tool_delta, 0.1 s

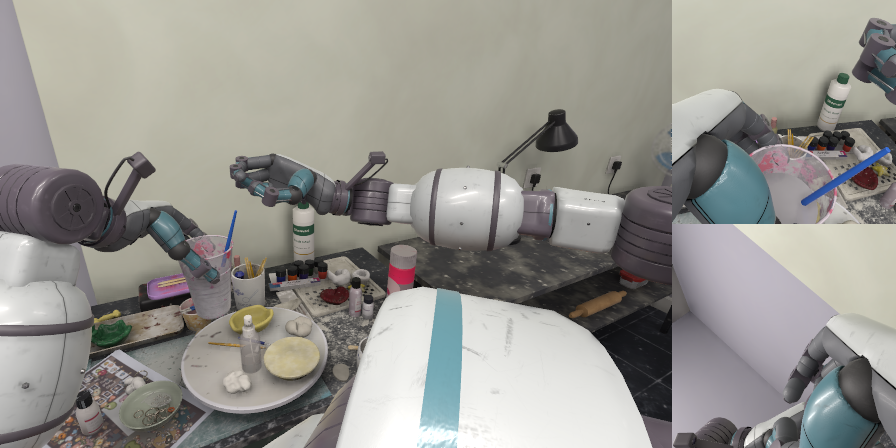R -144 176 559, -63 -4 -78, -74 -27 61, 7, tips 24 38 133, 26 78 136, 9 54 93. L -211 298 541, 59 77 26, 40 0 -92, 72, tips 21 -8 153, 30 -101 155, 6 -100 155. Camera 551, 1 39 92, 100 -2 0

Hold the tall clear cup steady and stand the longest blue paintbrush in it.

R521506470500500500499t500500500i500499500m500500499 L501500499500500500485t501491500i500505499m500503499
